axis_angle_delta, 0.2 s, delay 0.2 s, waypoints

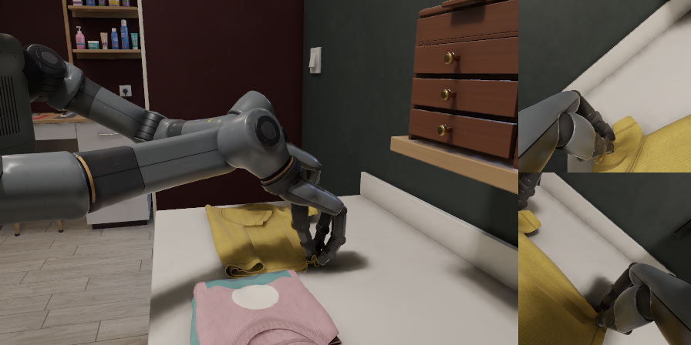R 701 -3 26, 1 1 -100, 93 36 1, 0, tips 15 39 124, 24 50 125, 6 52 126, -13 47 121. L 669 231 35, 1 1 -100, -93 -37 -2, 0, tips 15 -39 124, 24 -50 125, 6 -51 126, -13 -47 121. Base. Camera 706 -634 310, -15 96 -24, 99 15 -1

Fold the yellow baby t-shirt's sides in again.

right position: -0.5 -0.3 1.3; rotation: 0.41 -0.91 -0.02 1.9; thumb: 0.9 4.5 -2.6; index: -0.2 -2.5 -1.4; middle: 0.0 -1.6 -0.9; ring: 0.0 0.0 0.0
left position: -2.5 -1.0 3.7; rotation: -0.05 0.96 -0.26 0.1; thumb: 0.9 -4.4 -2.6; index: -0.2 2.5 -1.4; middle: 0.0 1.6 -0.9; ring: 0.0 0.0 0.0
base: 0.0 0.0 0.0
